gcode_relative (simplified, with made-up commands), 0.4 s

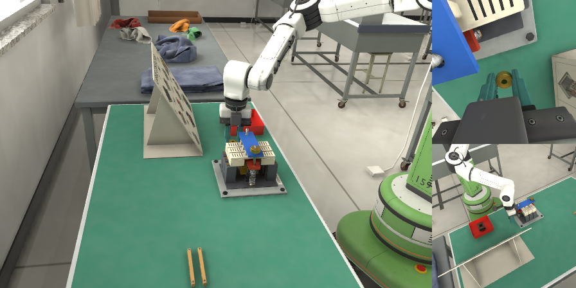R 811 -237 56, 0 0 -100, 88 -48 0, 26. Base. Camera 1410 636 639, -46 -74 -49, -86 50 4

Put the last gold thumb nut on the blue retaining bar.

G91 G1 X0.2 Y2.6 Z61.7 A-0.1 B-0.1 C4.5 S0.4
